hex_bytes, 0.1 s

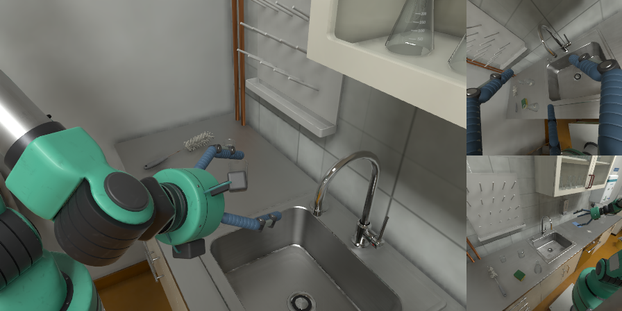R 6 410 487, 51 51 70, 77 10 -63, 128. Camera 844, -2 55 83, 100 3 0

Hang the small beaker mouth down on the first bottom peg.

7A180C838800800800000
